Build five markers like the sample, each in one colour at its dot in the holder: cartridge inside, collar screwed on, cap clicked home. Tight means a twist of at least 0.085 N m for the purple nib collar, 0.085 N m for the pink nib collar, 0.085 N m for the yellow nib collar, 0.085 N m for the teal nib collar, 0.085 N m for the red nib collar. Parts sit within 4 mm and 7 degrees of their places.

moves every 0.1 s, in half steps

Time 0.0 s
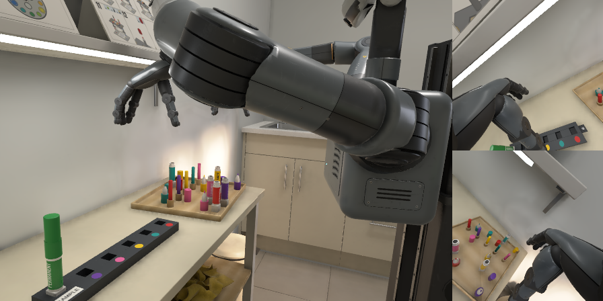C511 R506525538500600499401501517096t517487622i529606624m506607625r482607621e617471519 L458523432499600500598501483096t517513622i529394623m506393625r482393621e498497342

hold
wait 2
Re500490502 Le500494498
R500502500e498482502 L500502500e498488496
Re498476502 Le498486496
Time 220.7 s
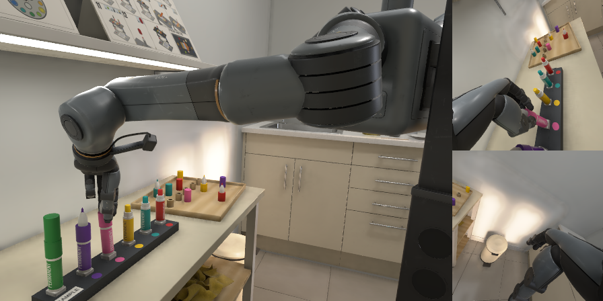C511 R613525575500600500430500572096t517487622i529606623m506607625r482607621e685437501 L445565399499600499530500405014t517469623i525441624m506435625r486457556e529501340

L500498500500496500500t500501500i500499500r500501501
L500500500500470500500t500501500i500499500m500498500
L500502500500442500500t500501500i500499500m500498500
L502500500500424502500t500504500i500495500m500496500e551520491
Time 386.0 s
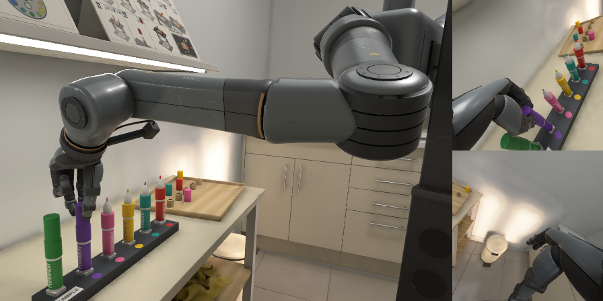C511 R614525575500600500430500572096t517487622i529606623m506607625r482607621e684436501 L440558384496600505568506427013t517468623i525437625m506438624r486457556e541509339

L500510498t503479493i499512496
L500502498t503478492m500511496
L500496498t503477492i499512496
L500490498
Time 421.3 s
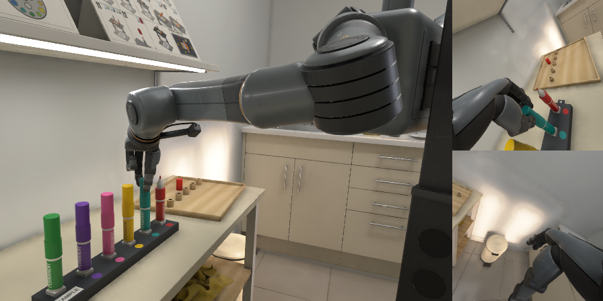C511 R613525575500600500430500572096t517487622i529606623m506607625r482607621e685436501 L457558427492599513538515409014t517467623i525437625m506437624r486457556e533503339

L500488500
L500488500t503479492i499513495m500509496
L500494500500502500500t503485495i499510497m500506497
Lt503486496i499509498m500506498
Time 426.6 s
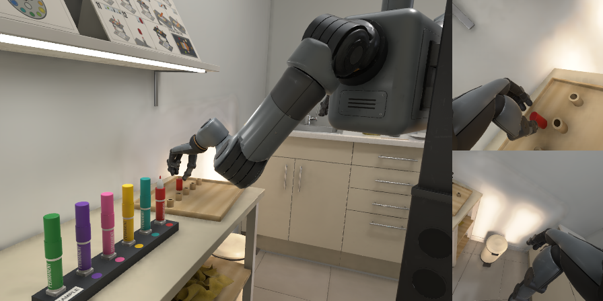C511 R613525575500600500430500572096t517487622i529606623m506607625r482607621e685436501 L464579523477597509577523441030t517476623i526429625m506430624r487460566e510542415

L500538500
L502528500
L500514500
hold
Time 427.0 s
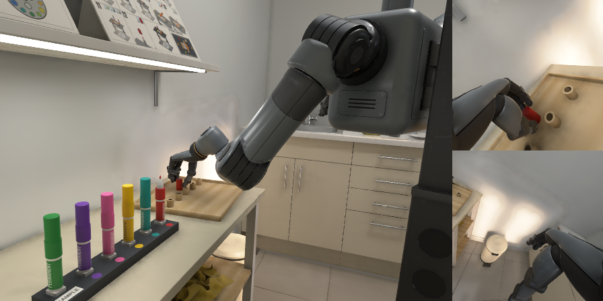C511 R613525575500600500430500572096t517487622i529606623m506607625r482607621e685436501 L464584523477597509577523441030t517476623i526429625m506430624r487460566e511543416

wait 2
L500502500t500495500i499506499m500505500
Lt500490500m500510500
Li499506500m500505500
Lt500497500i500504500m500505500
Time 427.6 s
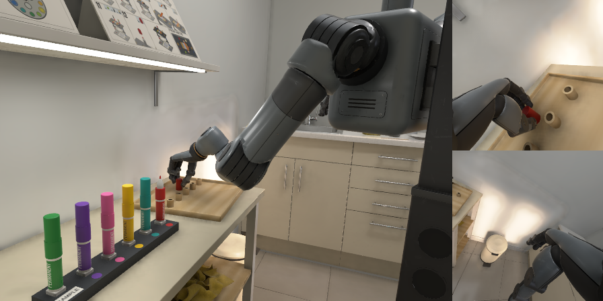C511 R613525575500600500430500572096t517487622i529606623m506607625r482607621e684436501 L464584523477597509577523441018t517470623i525435624m506436625r487460566e511543416

Lt500501500i500499500m500501500
Lt501489497i500505498m500507497r500500499
Lt503476492i499510497m500512495r500500497
L500496498t504468487i499515495m500515493
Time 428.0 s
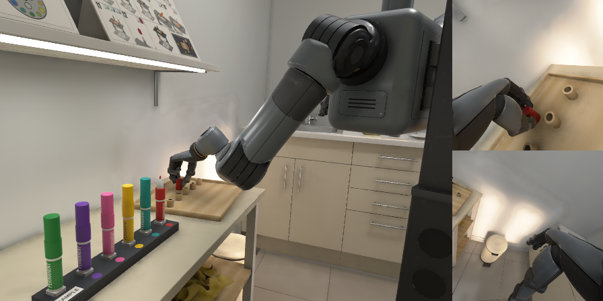C511 R613525575500600500430500572096t517487622i529606623m506607625r482607621e685436501 L464584523477597509577523441014t517468623i525436624m506438624r487460565e511543416

L500478494502502500500t503470487i499515495m500515493r500500497
L499456486m500515493r500500497
L500440464500506500500t503473489
L500436440498510500500t503475489i499514495m500514494r500500497e478486434
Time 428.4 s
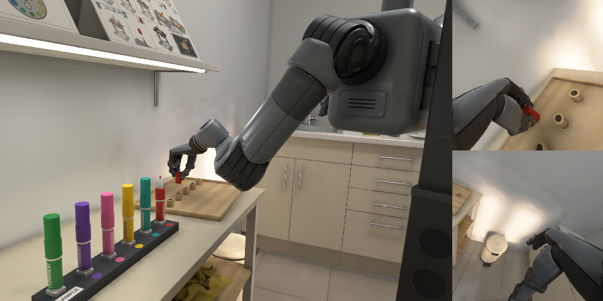C511 R613525575500600500430500572096t517487622i529606623m506607625r482607621e685436501 L464576520477597510575524439013t517467623i525436624m506438624r487460561e510542411

L497438422500514500500t503477491i499513496m500513495
L498446410500520500500t502478491i499512496m500512495r500499497
L498452402500524500500t502480492m500511495
L498456400498526500500t502481493i499511497r500499498
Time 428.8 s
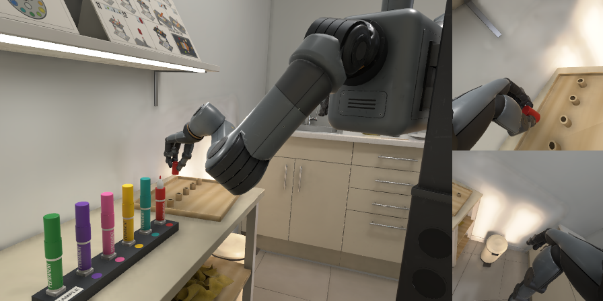C511 R613525575500600500430500572096t517487622i529606623m506607625r482607621e685437501 L464564501478597513566524429013t517467623i525436624m506438624r487459558e506537389

L498458400498528500500i499510497m500510496r500499499
L498460400500530498500r500499499e498408380
L497460398500530498500r500499499
L497458398500530500500
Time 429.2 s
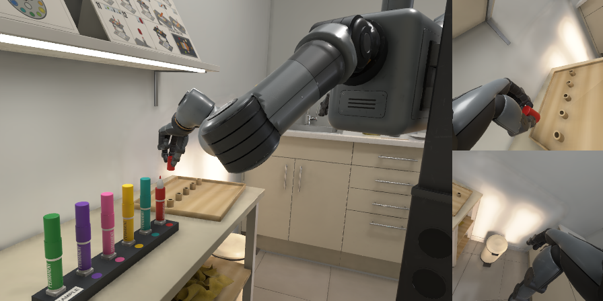C511 R613525575500600500430500572096t517487622i529606623m506607625r482607621e685437501 L463555479482597517549524416014t517467623i525436624m506438624r486458557e506518363

L498458400500530500500e524364407
L500460402498528498500e541384422
L500464402498526498500e558416436
L498470404500522500500e563442450
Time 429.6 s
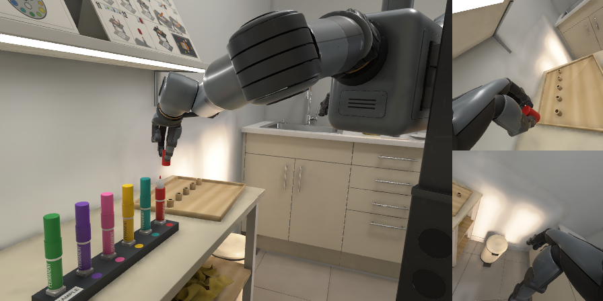C511 R613525575500600500430500572096t517487622i529606623m506607625r482607621e685437501 L463547457486597520530524408013t517467623i525436624m506438624r486457556e515494345

L498484414500518500500e559466462
L497500428498512500500e550500475
L497514454498508500500e533522488
L497522478e516524497
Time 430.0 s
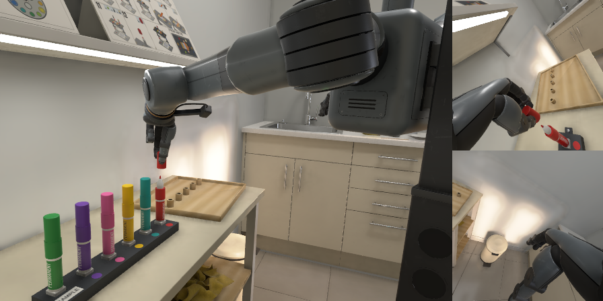C511 R613525575500600500430500572096t517487622i529606623m506607625r482607621e685437501 L463546443487597522520524405014t517467623i525436624m506438624r486457556e526493339

L499516492e506514500
L498506498
hold
hold
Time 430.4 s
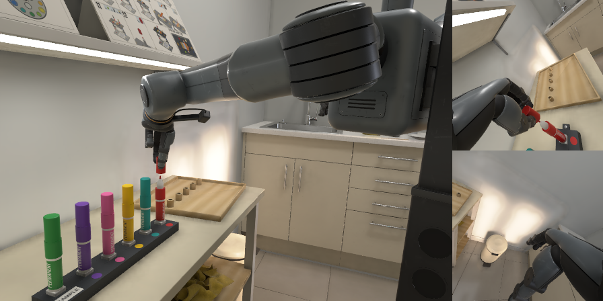C511 R613525575500600500430500572096t517487622i529606623m506607625r482607621e685437501 L463548442488597521520523405013t517467623i525436624m506438624r486457556e527495339

L498504500498500498500
L498510500496500496500
L498516500492500495500
L498520500490500495500
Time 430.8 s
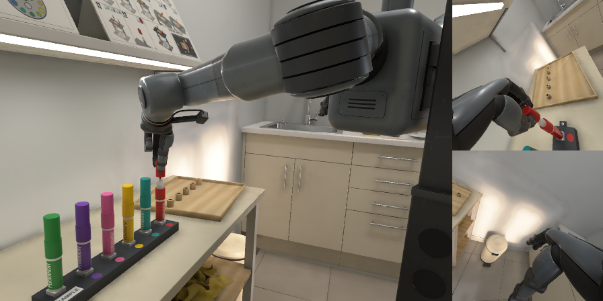C511 R613525575500600500430500572096t517487622i529606623m506607625r482607621e685437501 L463551441490598517521519404013t517467623i525436624m506438624r486457556e525494340

L498524500494500496500
L498526500
L500524500
L500520498
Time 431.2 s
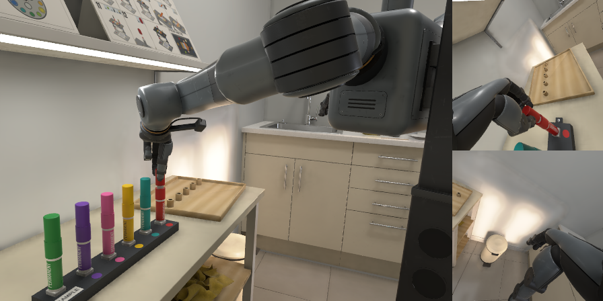C511 R613525575500600500430500572096t517487622i529606623m506607625r482607621e685437501 L463556441492598515521517404014t517467623i525436624m506438624r486457556e522493341

L500520498
L500518500
L502518500
L500520498t502480493i499511497m500511496
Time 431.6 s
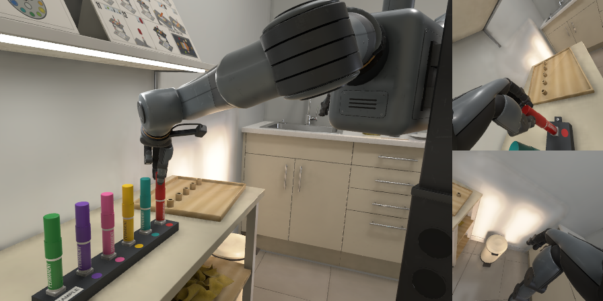C511 R613525575500600500430500572096t517487622i529606623m506607625r482607621e685437501 L463558442491598516521518404013t517467623i525436624m506438624r486457556e522494341

L500520498t502479492i499512496m500512495
L500518498t502478492
L500510498t503477491
L500502496m500513494
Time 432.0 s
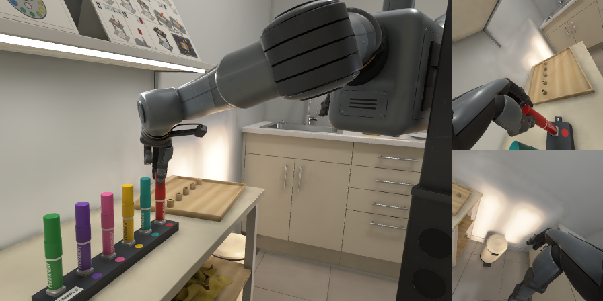C511 R613525575500600500430500572096t517487622i529606623m506607625r482607621e685437501 L463558442491598516521517404013t517467623i525436624m506438624r486457556e522494341

L500496498t503476491
L500490500
L500490500
Lt503477491m500512495
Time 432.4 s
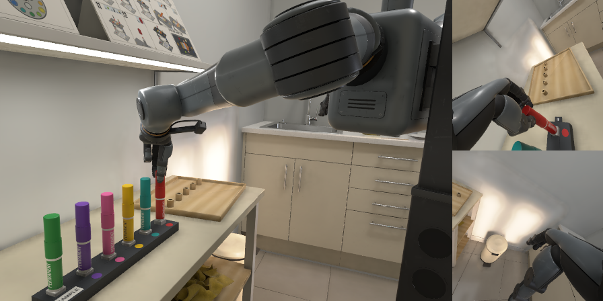C511 R613525575500600500430500572096t517487622i529606623m506607625r482607621e685437501 L463557441492598515521517404013t517467623i525436624m506438624r486457556e523494341

hold
Lt503478492i499511497m500511495
hold
hold
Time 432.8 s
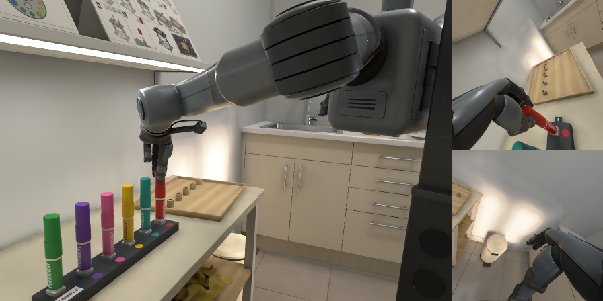C511 R613525575500600500430500572096t517487622i529606623m506607625r482607621e685437501 L463557441492598515521517404013t517467623i525436624m506438624r486457556e523494341

L500502500t502479493
L500506500t502480493i499510497m500511496
Lm500510496
Lt502481493
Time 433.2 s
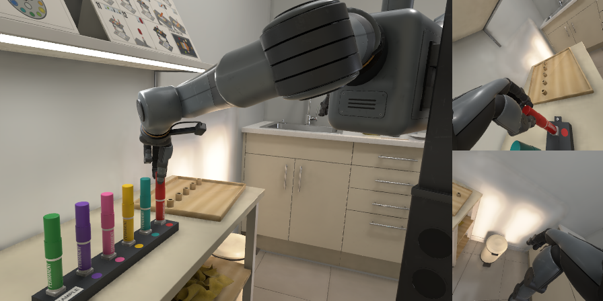C511 R613525575500600500430500572096t517487622i529606623m506607625r482607621e685437501 L463557441492598515521517404014t517467623i525436624m506438625r486457556e522494341

Li499509497
Lt502482494
Lt501486496i499507498m500507497
Lt500495499i500502500m500503499
Lt500501500i500499500m500499500e498494500
Li500499500m500499500
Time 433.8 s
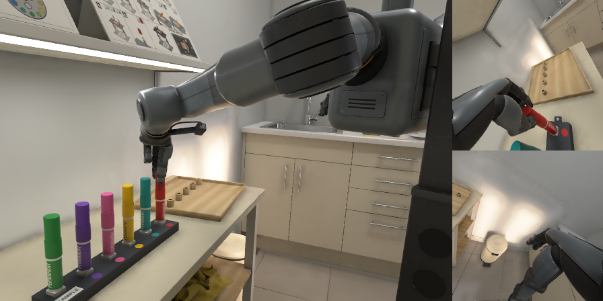C511 R613525575500600500430500572096t517487622i529606623m506607625r482607621e685437501 L463557441492598515521517404017t517469624i525435625m506437625r486457556e522494341

Lt500501500i500498500m500498500
Lt500502500i500498500m500498500
Lt500506500i501494500m500494500r500501502
Lt500511500i501490500m500489500r500501505
Li501493500m500491500r500502506
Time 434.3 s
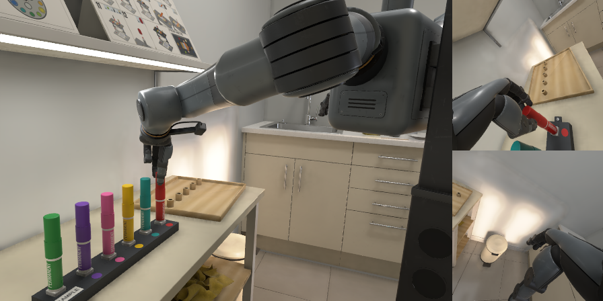C511 R613525575500600500430500572096t517487622i529606623m506607625r482607621e685437501 L463557441492598516521517404030t517475624i526428625m506430625r487458558e522493341

Lr500502506
Lr500501505
Lr500500504
hold
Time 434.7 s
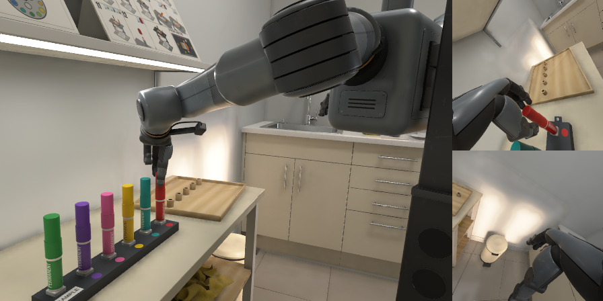C511 R613525575500600500430500572096t517487622i529606623m506607625r482607621e685437501 L463557441492598516521517404039t517481624i526425625m506425625r487460565e522493341

hold
L500500500500498500500
L500500500500492500500
L500500500500484500500
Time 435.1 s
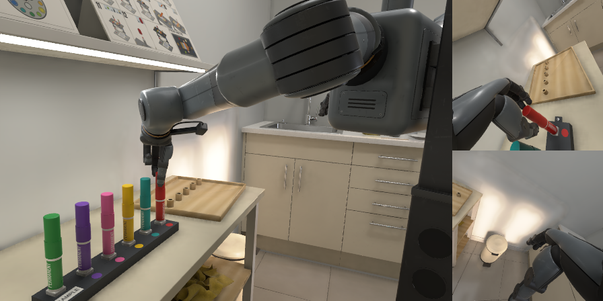C511 R613525575500600500430500572096t517487622i529606623m506607625r482607621e685437501 L463557441491598515523517404040t517481624i526425625m506425625r487460566e523493341

L502500500498472500500
L502500500498460500500
L502500500500448502500e552590505
L502500502500440502500
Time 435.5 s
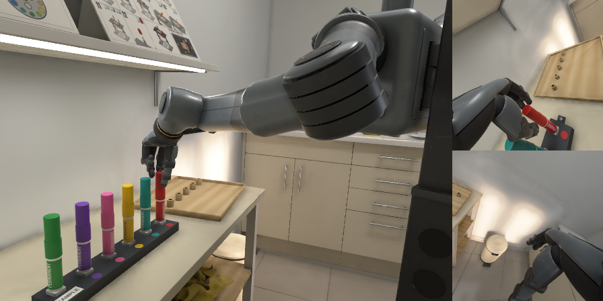C511 R613525575500600500430500572096t517487622i529606623m506607625r482607621e685437501 L463558441488599511550516415040t517481624i526425625m506425625r487460566e530504340

L502498502502436502500
L500498504502438502500
L500500504500450500500
L500500502498462500500
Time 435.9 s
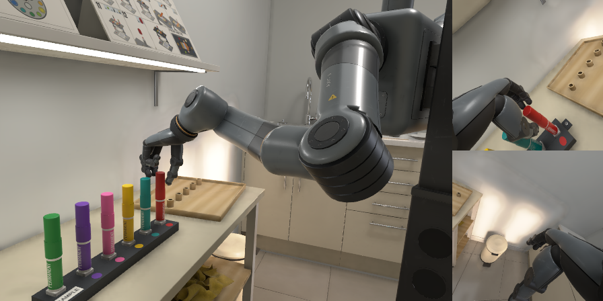C511 R613525575500600500430500572096t517487622i529606623m506607625r482607621e685437501 L463557441483598506583517447040t517481624i526425625m506425625r487460566e538524348

L500500500498474500500
L500500500500484500500
L500502500500492500500
hold
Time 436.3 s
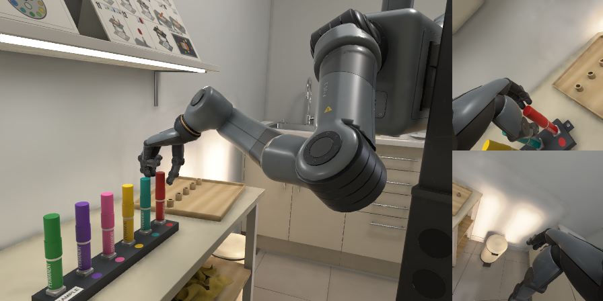C511 R613525575500600500430500572096t517487622i529606623m506607625r482607621e685437501 L463557441483598504589517457040t517481624i526425625m506425625r487460566e538529352

L500500500
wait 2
Le513516511
Le526536526
Le532542534
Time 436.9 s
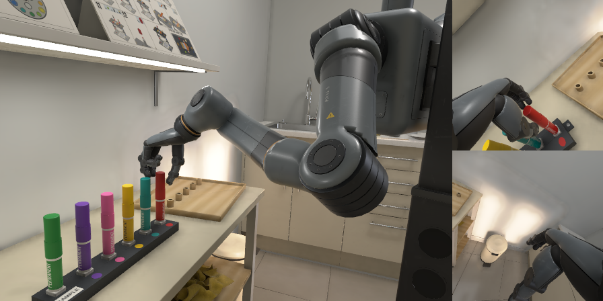C511 R613525575500600500430500572096t517487622i529606623m506607625r482607621e685437501 L463557441483598504588517457040t517481624i526425625m506425625r487460566e541532355

Le530538534
hold
hold
hold
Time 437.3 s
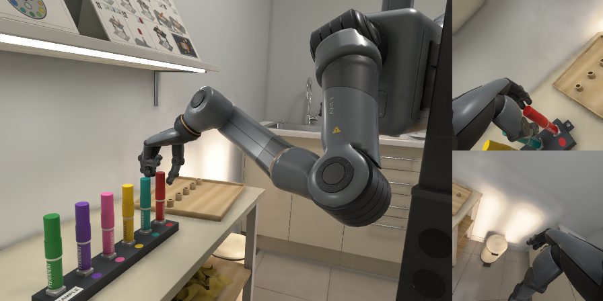C511 R613525575500600500430500572096t517487622i529606623m506607625r482607621e685436501 L463557441483598503588517457040t517481624i526425625m506425625r487460566e545537359

L505496512
L512488531
L519480549
L524476564
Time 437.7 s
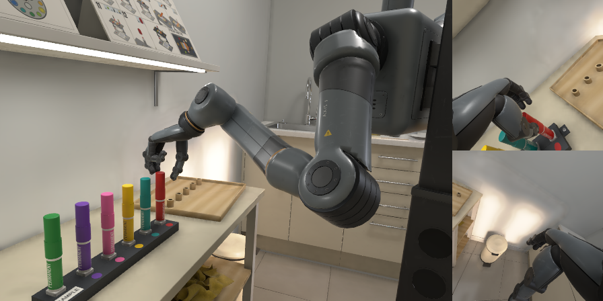C511 R613525575500600500430500572096t517487622i529606623m506607625r482607621e685436501 L464555446483598503588517457040t517481624i526425625m506425625r487460566e541539362

L525472578
L522468588
L518468593
L514468591
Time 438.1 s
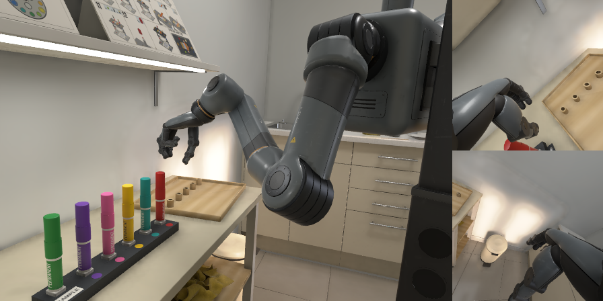C511 R613525575500600500430500572096t517487622i529606623m506607625r482607621e684436501 L470548466482598503589517457040t517481624i526425625m506425625r487460566e529545377

L515470581
L516476567
L513482547
L510488529
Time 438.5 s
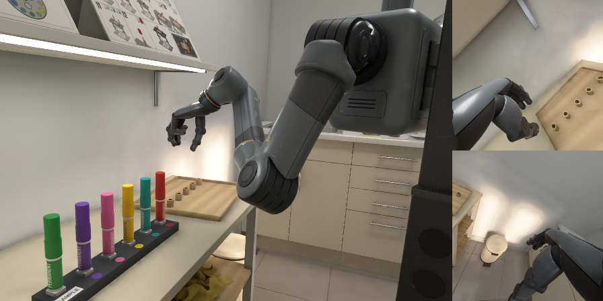C511 R613525575500600500430500572096t517487622i529606623m506607625r482607621e685436501 L473543481482598503589517457040t517481624i526425625m506425625r487460566e520547393

L505494514
hold
hold
hold
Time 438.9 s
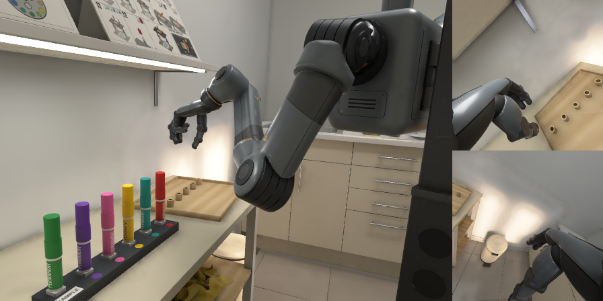C511 R613525575500600500430500572096t517487622i529606623m506607625r482607621e685436501 L474542482483598503589517457040t517481624i526425625m506425625r487460566e520547395

hold
hold
L500500500
hold
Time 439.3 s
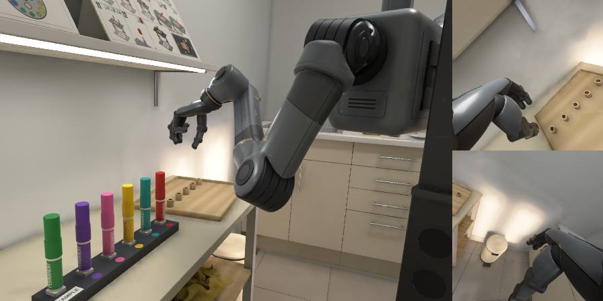C511 R613525575500600500430500572096t517487622i529606623m506607625r482607621e685436501 L474542482483598504589517457040t517481624i526425625m506425625r487460566e520547395

hold
hold
hold
hold
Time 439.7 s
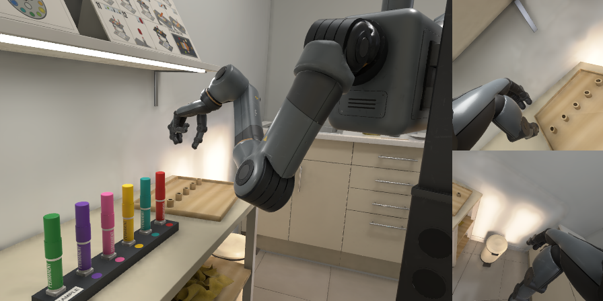C511 R613525575500600500430500572096t517487622i529606623m506607625r482607621e685436501 L474542482483598504589517457040t517481624i526425625m506425625r487460566e520547395

done
